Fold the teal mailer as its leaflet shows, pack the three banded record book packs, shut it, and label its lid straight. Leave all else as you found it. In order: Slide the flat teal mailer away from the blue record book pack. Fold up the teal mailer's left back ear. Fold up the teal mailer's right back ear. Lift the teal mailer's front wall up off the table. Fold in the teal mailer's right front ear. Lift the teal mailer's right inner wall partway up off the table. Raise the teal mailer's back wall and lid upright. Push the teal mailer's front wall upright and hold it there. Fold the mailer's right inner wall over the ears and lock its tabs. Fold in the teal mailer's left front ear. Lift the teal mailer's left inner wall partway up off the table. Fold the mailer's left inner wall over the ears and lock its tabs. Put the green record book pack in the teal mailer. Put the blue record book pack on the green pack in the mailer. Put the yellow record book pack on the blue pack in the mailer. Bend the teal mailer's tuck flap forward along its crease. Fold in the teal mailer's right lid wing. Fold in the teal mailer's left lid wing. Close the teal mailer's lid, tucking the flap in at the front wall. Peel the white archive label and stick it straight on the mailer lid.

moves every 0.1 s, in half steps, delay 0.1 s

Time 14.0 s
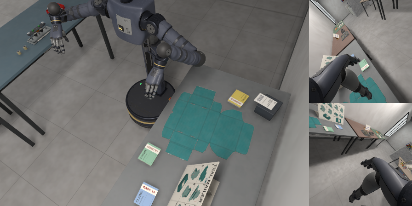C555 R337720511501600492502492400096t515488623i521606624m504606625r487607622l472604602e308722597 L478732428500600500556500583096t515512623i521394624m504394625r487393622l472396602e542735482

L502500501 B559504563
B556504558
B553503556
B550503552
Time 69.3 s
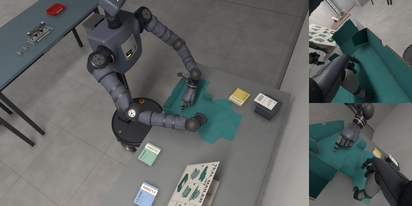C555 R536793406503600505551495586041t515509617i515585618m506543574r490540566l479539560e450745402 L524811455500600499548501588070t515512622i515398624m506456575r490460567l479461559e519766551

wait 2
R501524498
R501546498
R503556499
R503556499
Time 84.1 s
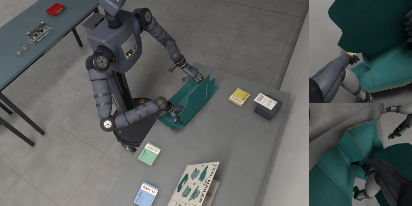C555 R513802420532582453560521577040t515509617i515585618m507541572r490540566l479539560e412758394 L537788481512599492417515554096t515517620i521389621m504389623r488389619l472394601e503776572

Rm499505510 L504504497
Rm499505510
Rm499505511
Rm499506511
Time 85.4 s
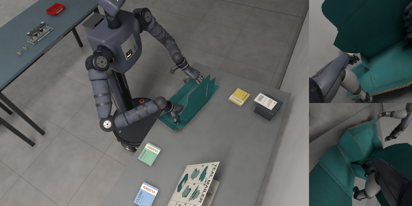C555 R513802420532582453560520577041t515509617i515585618m506543574r490540566l479539560e412758394 L539793480513599491419516556096t515518620i521389621m504389623r488389619l472393600e502776574

L524516478501500503500
L521516484t501495502
hold
Lt502492503
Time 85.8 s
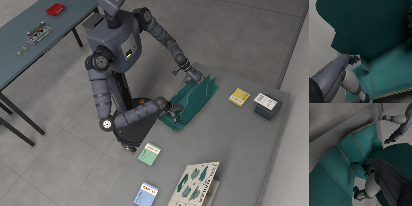C555 R513801420532582453560520577041t515509617i515585618m506544574r490540566l479539560e412758394 L541793477510599492419513557096t514523618i521389621m504389623r488389619l472392600e504776570

L509518495499500497500t502491504
Lt502490504
Lt503489504
Rm499504508 Lt503487505
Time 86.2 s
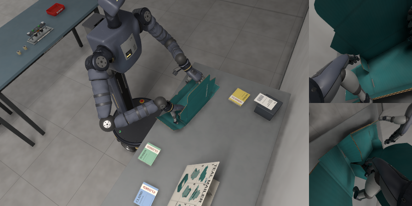C555 R513801420532582453560520577041t515509617i515585618m506544574r490540566l479539560e412758394 L542793477510599493419512557096t514523618i521389621m504389623r488389619l472392600e505776569

L505514498t503486505
Rm500503508 L499504506t503485505
L493496514t503485505
L486498520495500493500e488498534
Rm499503509 L482506518494500490500e483500540
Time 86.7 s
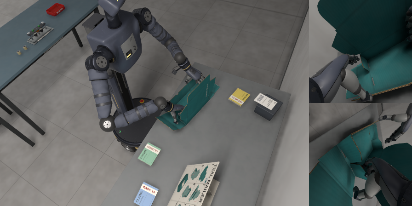C555 R513802420532582453560520577041t515509617i515585618m507543574r490540566l479539560e412758394 L540792479510599493419512557096t516513622i521389621m504389623r488389619l472392600e504776571

L490518511495500493500t500498500
L502526501t500501499
L511524492t499502499
L516512486502500501500t499503499
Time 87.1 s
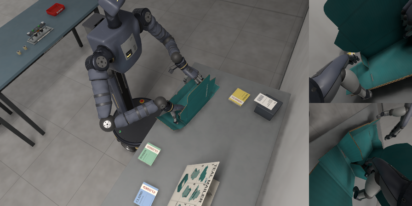C555 R513802420532582453560520577040t515509617i515585618m507543574r490540566l479539560e412758394 L537794482515598489420518557096t517510622i521389621m504389623r488389619l472392600e501776577

L520504481503500504500t499504499
L521502479t499504499
L521502479503500504500
Rm498503508 L520504481503500504500t499502500
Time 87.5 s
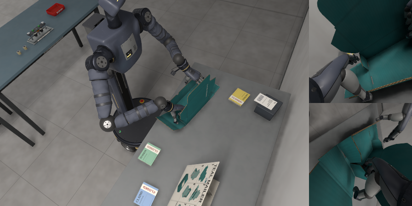C555 R513802420532582453560520577040t515509617i515585618m507543574r490540566l479539560e412758394 L540795479513599490419516557096t516515621i521389621m504389623r488389619l472392600e502776573

L515504487
hold
hold
Rm500504509
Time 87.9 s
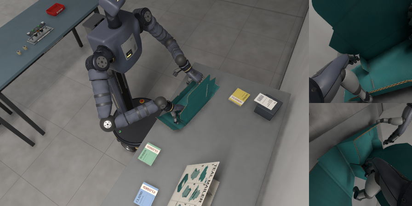C555 R513802420532582453560520577040t515509617i515585618m505543573r490540566l479539560e412758394 L543795477512599492419515557096t515519620i521389621m504389623r488389619l472391599e504776571

L504504495502500501500
L507508495503500504500
Rm500504509 L507512495503500504500t500497500
L506516496505500504500t500497501
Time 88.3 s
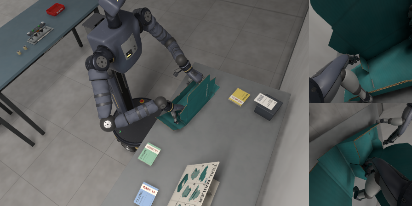C555 R513802420532582453560520577040t515509617i515585618m505543573r490540566l479539560e412758394 L543796477511599493419513557096t515519620i521389621m504389623r488389619l472391599e504776570

L504516497504500506500
Rm500504509 L504516497504500506500
L504520497505500507500i500501501
L504522497
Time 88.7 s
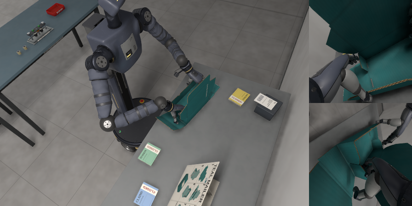C555 R513802420532582453560520577040t515509617i515585618m506543574r490540566l479539560e412758394 L543797477508599494419510557096t515517620i521387620m504389623r488389619l472391599e505776569

Rm500504508 Lt501498500i500503502
Li500505502
hold
R495536496m499503508 Li501506503
R493530492 Lt501500500i501507503l500499499
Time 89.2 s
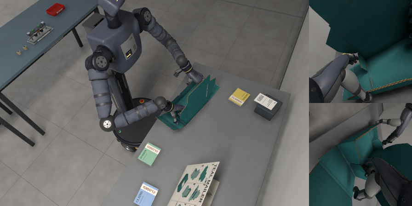C555 R513802420532582453560520577041t515509617i515585618m507543574r490540566l479539560e412758394 L543797477508599493419511557096t515516620i520386620m504389623r488389619l472391599e504776570

R490524488 Li501508503
R490522488 Lt500501500i501508503l500499499
R490520488m499502505 Li501508503
R492510494m499502504 Li501509503
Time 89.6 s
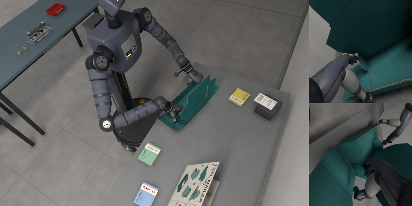C555 R512801420532582453560521577042t515509617i515585618m506545578r490540566l479539560e411757393 L543797477509599493419511557096t515517620i521387620m504389623r488389619l472393600e504776570

R494492499499500506500t500498503i500503505
R487456496504500506500t500493507i500503507m500500502 Li501509503l500498498
R478418485508502502500t499496506i500503505m501498497
R466408474517504502500t500494503i500507502m501498495 Li501509503
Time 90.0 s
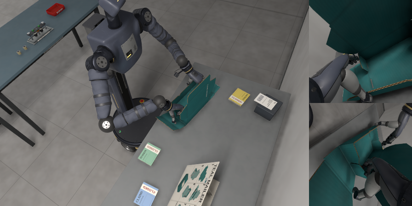C555 R509797419529584454560522577047t515505621i515589623m505547582r490540566l479539560e411755392 L543797476509599493419512557096t515517620i521388621m504389623r488389619l473394601e504776570

R456418467524506505500t503495501m500498494 Ll499498499
R447440458530506506500m500498496 Li500509504
R440462455535506506500t499498500 Li500510504l499497498
R436482453538508505500
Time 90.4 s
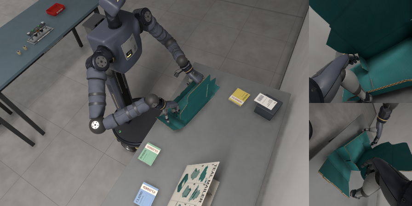C555 R499779414526591467562511578056t517499624i515596625m506544575r490540566l479539560e401744385 L543797476509599493419512557096t515517620i521388621m504389623r488389619l472393601e504776570

R437494451538508505500
R437502451538508505500 Ll500498498
R437506451538508505500 Lt501500501
R438518454537508507500 Li500511504l500498499
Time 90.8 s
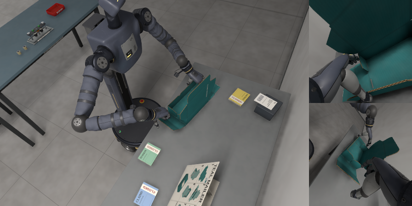C555 R485776404522597492566492574056t515498624i515596625m506543575r490540566l479539560e382734383 L543797476509599493419512557096t515517620i521388621m504389623r488389619l472393600e504776570

R441536456535508506500
R457564466525506503500 Lt501497500
R475590479514504503500 Li500511503
R491604491508500502500 Lt501497500
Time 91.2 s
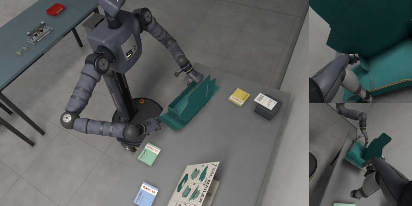C555 R472784396519597514571477567056t515498624i515596625m506543575r490540566l479539560e373728385 L543797476509599493419511557096t515518620i521388621m504389623r488389619l472391599e504776570

R499600497 Li500511503
R502564501
hold
R503502499
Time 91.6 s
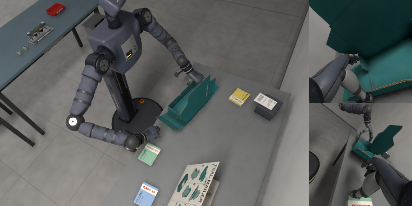C555 R470803395518597518571475566056t515498624i515596625m506543575r490540566l479539560e375738388 L543797476509599493419512557096t516516620i521389621m504389623r488389619l472391599e504776570

hold
Lt499500500i500512504
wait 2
R504500500
Lt500501500
hold
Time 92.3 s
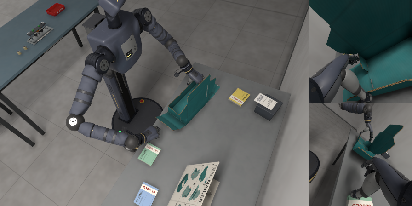C555 R470803395518597517571475566056t515498624i515596625m506543575r490540566l479539560e375738388 L543797476509599493419512557096t515517620i521389621m504389623r488389619l472391599e504776570

hold
Rt500499500 Li500513504
Rt500497500i502503500m500501509
Rt500494500i505506500m499512532
Rt500492499i507508499m499541546 Lt500499500
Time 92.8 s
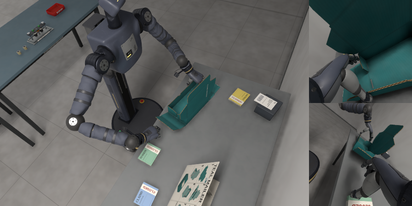C555 R470803395518597517571475566058t515497624i516597625m506543577r490540566l479539560e375738388 L543797476509599493419512557096t515518620i521389621m504389623r488389619l472391599e504776570

Rt500493499i506506499m500554537 Lt500499501
Rm501547516
Rm501526502 Lt500498501
hold
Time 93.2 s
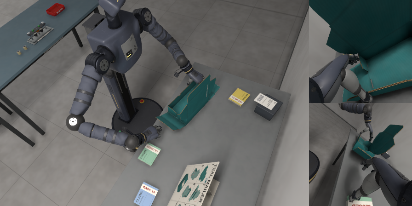C555 R470803395518597517571475566096t515488623i523606624m505596626r490540566l479539560e375738388 L543797476509599493419512557096t515519620i521389621m504389623r488389619l472391599e504776570

hold
hold
R511500505t500507501i500491501m500494500 Lt500498501i499513505
R521498512500502500500t500509501
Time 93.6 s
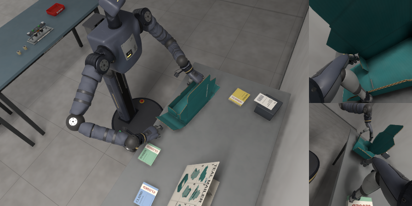C555 R470803395518597517571475566096t515488623i523606624m506606625r490540566l479539560e375738388 L543797476509599493419512557096t515518620i521389621m504389623r488389619l472391599e504776570

R529482523t500508501i500493500m500494500 Lt500497500i500514504
R536466531t500506500i501496500m500494500
R539460535m500494500
R540460537t500506501i500496501m500497501l500500499 Lt500499500i500513504
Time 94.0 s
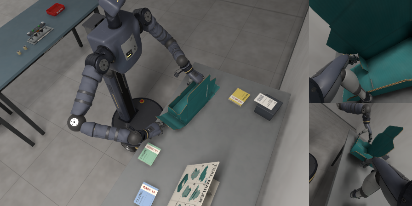C555 R475799400518597517572475565084t515498624i523595625m506598625r490540566l479539560e377739387 L543797476509599493419512557096t515516620i521389622m504389623r488389619l472391599e504776570

R540462537t500518501i499490501m500492500r500500498l500500498e524500492
R542462538t501520500i499489500m500491499r500500497l501500497e527500491 Lt500501500
R542462536t501525498i499486500m500488499r500500497
R542466538t500490499i501504499m500501500r500500502l500500502
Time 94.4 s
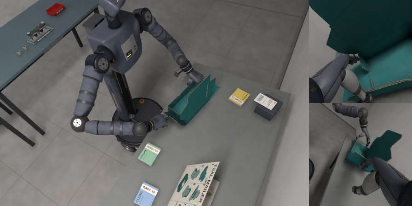C555 R483790409518597517571475565057t515514625i523585626m506588625r490540564l479539558e382739385 L543797476509599492419512557096t515516620i521389621m504389623r488389619l472391599e504776570

R544476542r500500502l500500502
R549488546t499490500i501501500m501502501r500500502 Lt500501500
R552496552t499496500i500501500m501508501r500500501
R553496550t499500500i500499500m500508501 Li503516505
